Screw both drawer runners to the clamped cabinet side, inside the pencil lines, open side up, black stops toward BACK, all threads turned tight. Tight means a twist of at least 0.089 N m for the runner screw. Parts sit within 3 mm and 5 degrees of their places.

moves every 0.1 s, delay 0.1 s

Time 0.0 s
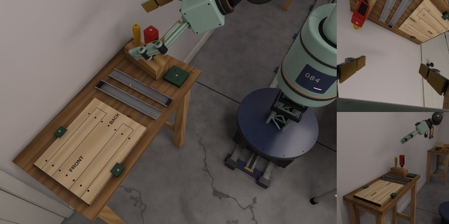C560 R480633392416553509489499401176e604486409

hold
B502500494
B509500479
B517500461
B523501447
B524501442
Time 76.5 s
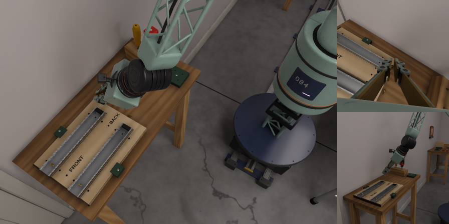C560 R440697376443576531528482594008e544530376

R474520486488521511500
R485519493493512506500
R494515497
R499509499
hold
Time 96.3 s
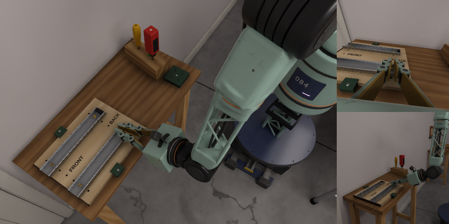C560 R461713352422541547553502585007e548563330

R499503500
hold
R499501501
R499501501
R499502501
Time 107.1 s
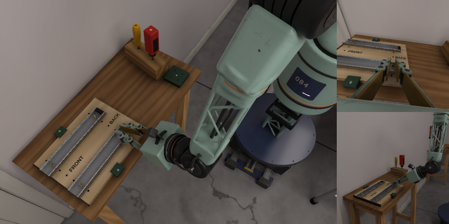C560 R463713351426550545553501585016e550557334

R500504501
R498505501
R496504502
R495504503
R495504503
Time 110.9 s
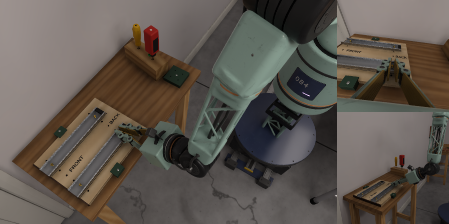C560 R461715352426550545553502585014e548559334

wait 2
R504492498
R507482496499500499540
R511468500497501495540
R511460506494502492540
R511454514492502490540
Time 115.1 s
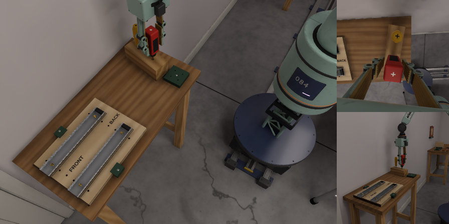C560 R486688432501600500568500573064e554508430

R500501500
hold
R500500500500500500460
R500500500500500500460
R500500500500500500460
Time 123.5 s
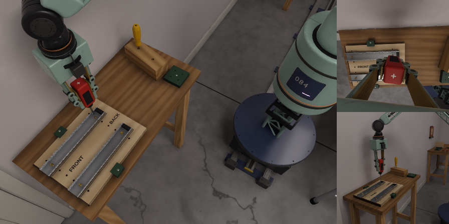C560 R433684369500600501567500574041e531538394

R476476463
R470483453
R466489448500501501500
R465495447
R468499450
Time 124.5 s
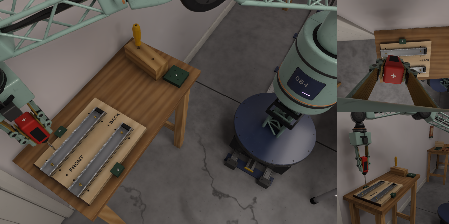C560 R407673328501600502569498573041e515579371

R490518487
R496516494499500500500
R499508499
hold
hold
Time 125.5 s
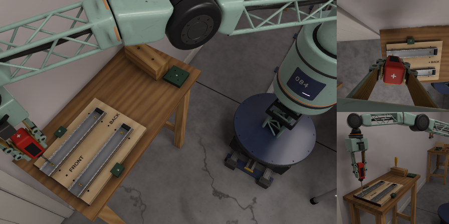C560 R403681322501600501569499573041e511598367

R500506500
R500505500
R500504500
R500505500
R500507500
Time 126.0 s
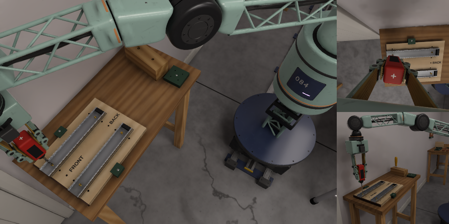C560 R403684322501600501569499573041e511598367

R500508500
R500509500
R500510500
R500511500
R500511500
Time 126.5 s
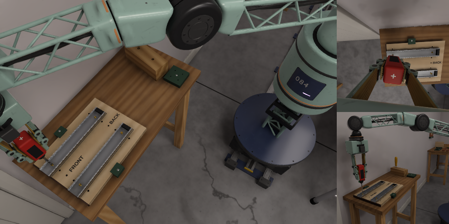C560 R403684322501600500569499573041e511598367

R500511500
R500512500
hold
hold
hold
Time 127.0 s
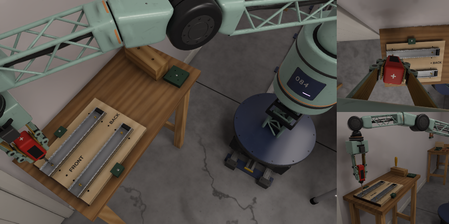C560 R403684322501600501569499573041e511598367

R500511500
R500511500
R500511500
hold
R500511500
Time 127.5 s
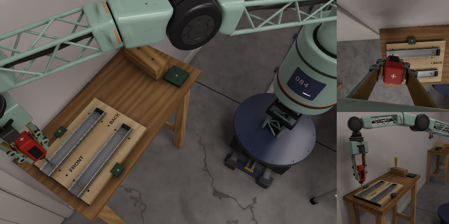C560 R403685322501600501569499573041e511598367

hold
R500511500
hold
hold
R500511500
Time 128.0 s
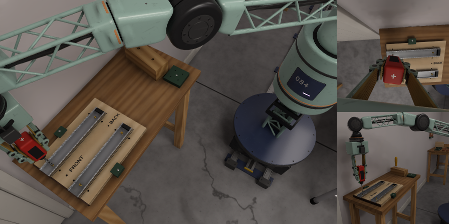C560 R403686322500600501569499573041e511598367

R500511500
hold
hold
R500511500
hold
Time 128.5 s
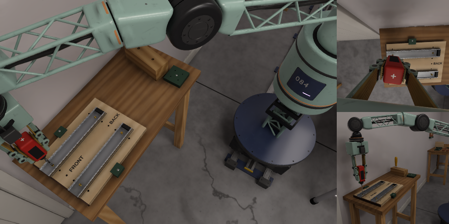C560 R403686322501600501568499573041e511598367

R500512500
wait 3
R500507500500500500500
R500502500500499500500
R500494500
R501486499
R509476495
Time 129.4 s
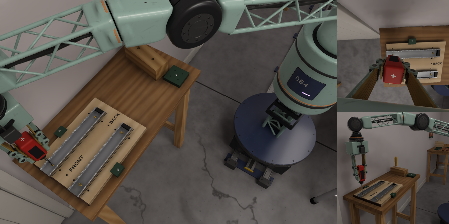C560 R403685322501600501567499574041e512597367

R517473489
R528477483500501500500
R535483478
R542491475
R544496473500501500500
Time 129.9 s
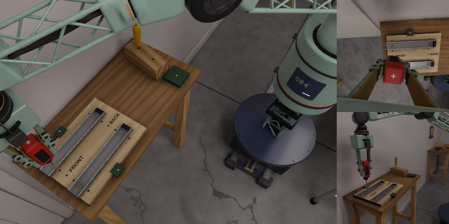C560 R415675314500600500568500573041e520576364

R538505477
R529510482
R515515490
R506513496
R500507500
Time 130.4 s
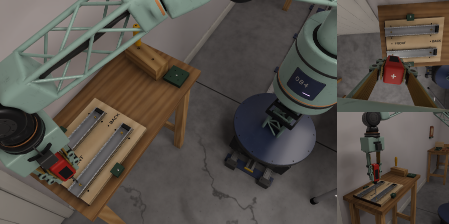C560 R430680305500600501569500573041e530560359

hold
hold
hold
R500500500
R500502500
R500505499
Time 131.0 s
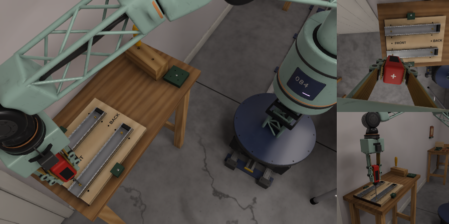C560 R430681305500600500569500573041e529562359

R500506499
R500506499
R500505500
R500505500
R500506500
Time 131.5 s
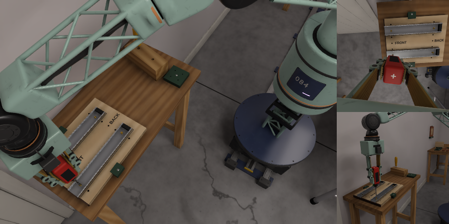C560 R430684305501600500569499573041e529563358

R500508500
R500509500
R500510500
hold
R500510500
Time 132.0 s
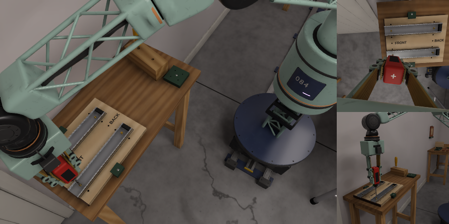C560 R430684305501600501569499573041e529564358

hold
R500510500
hold
R500510500
hold
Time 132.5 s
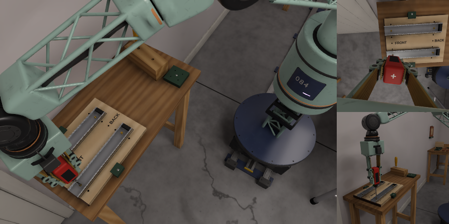C560 R430684305501600501569499573041e529564358

hold
R500510500
hold
R500510500
hold
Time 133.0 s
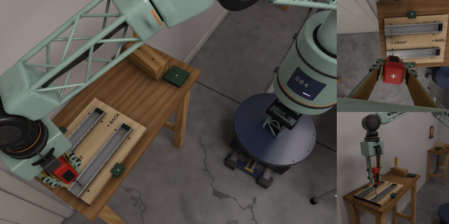C560 R430685305501600501569499573041e528564358

hold
R500510500
hold
hold
R500510501
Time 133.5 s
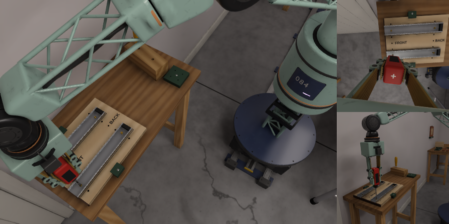C560 R430685305500600501569499573041e528564358

hold
hold
R500509500
R501510500
hold
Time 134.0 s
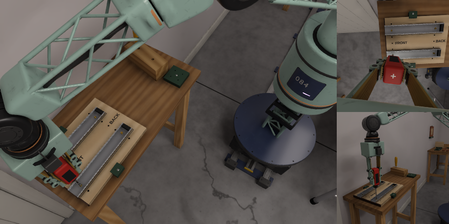C560 R430686305500600500567500574041e528564358

hold
hold
R500511500
hold
hold
R500506500500501499500
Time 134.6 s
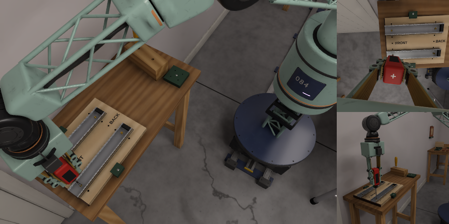C560 R430686305500600500567500574041e528564358

R500501501500500499500
R501493501
R502484503
R510471514
R518462528
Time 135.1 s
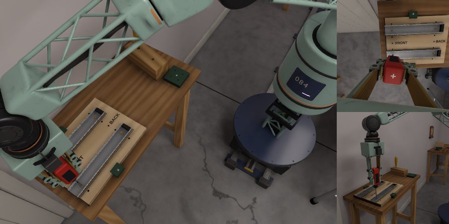C560 R430685305500600500567500574041e529562359

R527472542500501500500
R533482551
R537488557
R536492558
R536500557502501497500
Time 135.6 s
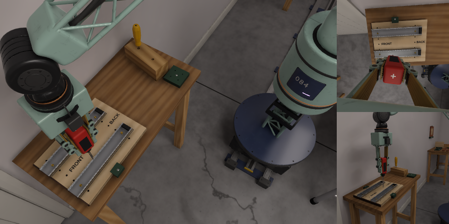C560 R444672327498600499568502573041e541535373

R534506554
R528513544
R520517532
R511518518
R504515507
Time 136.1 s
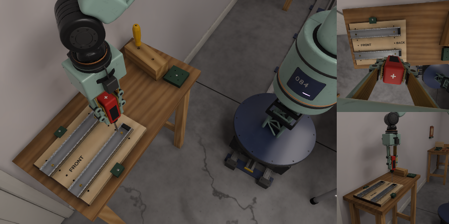C560 R459677351500600499569501573041e548521386

R500509501
R499503499
hold
hold
R500500499
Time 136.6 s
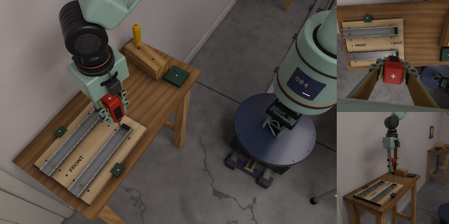C560 R460681353501600501569499573041e546523385

R499500498
R499500498
hold
hold
hold
R500502500
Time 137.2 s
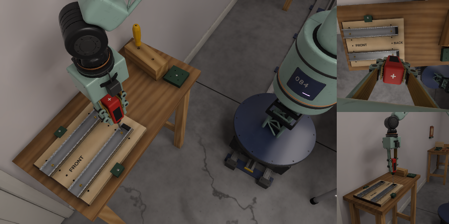C560 R460681352501600501569499573041e546524385

R500505500
R500507500
R500506500
R500506500
R500505500
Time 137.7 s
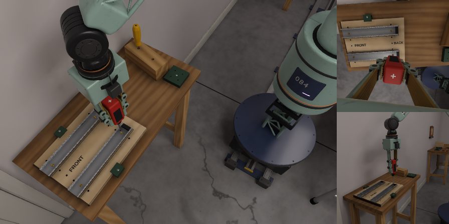C560 R460684352501600501569499573041e545525385

R500506500
R500507500
R500508500
hold
R501509500
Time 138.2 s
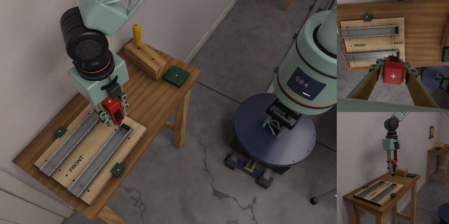C560 R460684352501600501569499573041e544526384

hold
hold
hold
R500508500499500500500
R500508500
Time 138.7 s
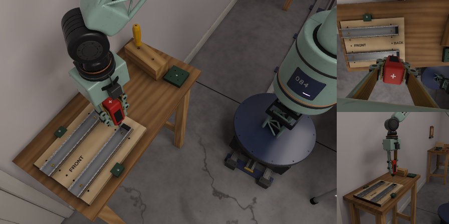C560 R460685352501600501569499573041e544526384

R500508500
R500508499
R500509499
hold
hold
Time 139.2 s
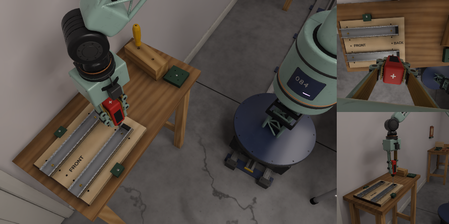C560 R460685352501600501569499573041e544526384

R500508500
R500508500
R500508500
R500508500
R500508499
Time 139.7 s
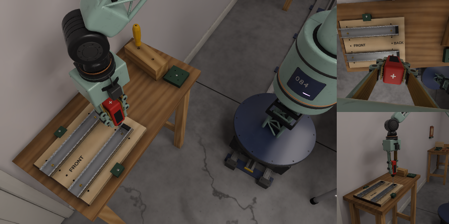C560 R460686352501600501569499573041e544526384

R500508499
hold
R500509500
hold
hold
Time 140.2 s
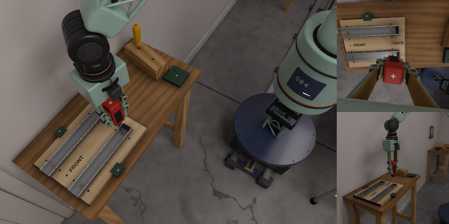C560 R460686352501600501568499574041e544526384

hold
hold
hold
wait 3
R500504500
R500499500499500501500
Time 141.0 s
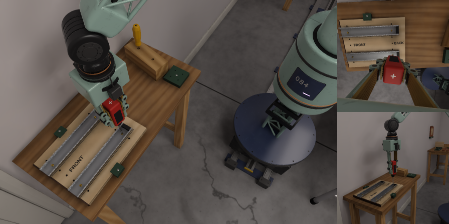C560 R460686352501600501568499574041e544526384

R500491500
R501482501
R503468510
R508462522
R512464536500500499500
